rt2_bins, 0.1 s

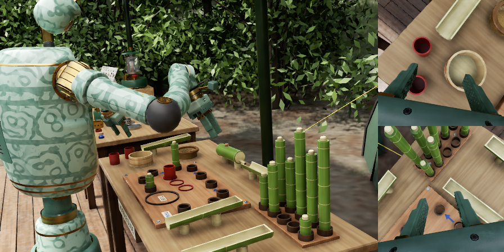R 428 -387 289, 30 -37 -88, -78 -62 0, 45. L 449 393 147, 45 10 -89, 24 -97 1, 76. Base. Camera -401 -1567 660, 51 83 -23, 84 -54 -8

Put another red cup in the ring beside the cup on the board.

0 128 128 128 128 128 128 151 134 141 117 127 131 131 79 128 128 128
